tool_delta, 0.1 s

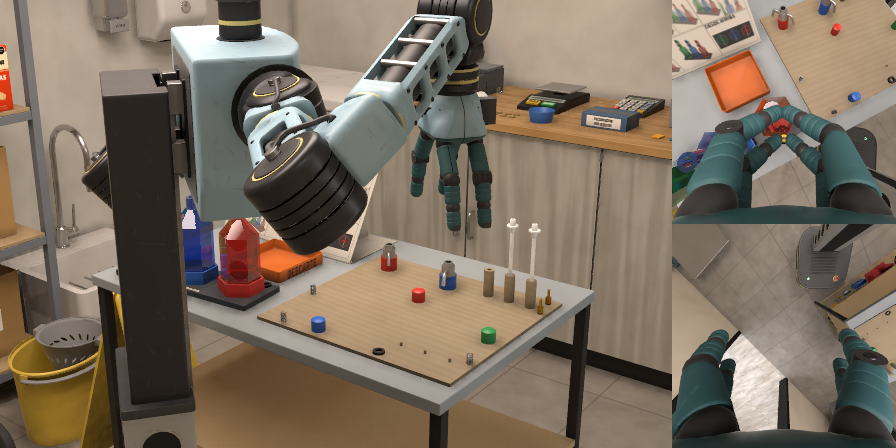R 131 354 1088, 0 100 0, -25 0 97, 112, tips 19 -66 131, 19 66 131, -19 66 131, -19 -66 131. L -235 597 1893, 52 82 23, 40 -1 -91, 0, tips 18 5 131, 19 -8 131, -19 -9 132, -19 9 132. Base. Camera 839, 0 33 94, 100 1 0

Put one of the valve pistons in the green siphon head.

Ri500500500m500500500r500500500 L489439467517501477500t500498498i500504499m500506498r500494498 B500500500
